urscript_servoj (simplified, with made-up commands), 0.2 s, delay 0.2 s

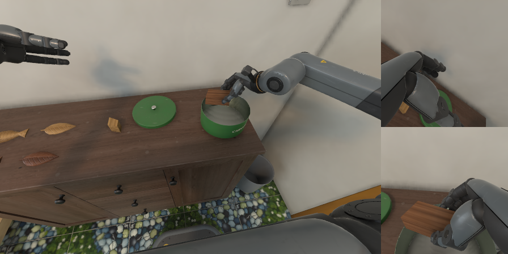R joints 25 87 -26 111 -102 41 -119, 563 -218 135, 14 52 -84, 97 -25 1, 38, tips 17 16 124, 26 71 125, 6 70 125, -14 43 56. L joints 26 47 16 129 68 -89 104, 556 237 351, 30 -88 -36, -81 -43 39, 96, tips 17 13 122, 29 -106 124, 6 -107 125, -18 -107 121. Torso joints 571. Camera 125 -12 520, 62 -10 -78, -16 -99 0
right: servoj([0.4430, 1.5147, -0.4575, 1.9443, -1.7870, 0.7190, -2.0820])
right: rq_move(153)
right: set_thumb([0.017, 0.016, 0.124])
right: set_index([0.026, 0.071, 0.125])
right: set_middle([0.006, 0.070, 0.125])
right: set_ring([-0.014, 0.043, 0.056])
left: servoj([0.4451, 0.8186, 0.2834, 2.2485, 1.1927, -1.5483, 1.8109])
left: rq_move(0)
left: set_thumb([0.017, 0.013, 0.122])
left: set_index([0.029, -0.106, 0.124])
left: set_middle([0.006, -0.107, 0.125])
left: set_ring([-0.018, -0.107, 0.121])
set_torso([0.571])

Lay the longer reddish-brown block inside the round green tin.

right: servoj([0.3919, 1.4392, -0.5265, 1.9115, -1.9084, 0.6368, -2.0679])
right: rq_move(192)
right: set_thumb([0.020, 0.044, 0.118])
right: set_index([0.025, 0.055, 0.121])
right: set_middle([0.006, 0.057, 0.120])
right: set_ring([-0.013, 0.043, 0.056])
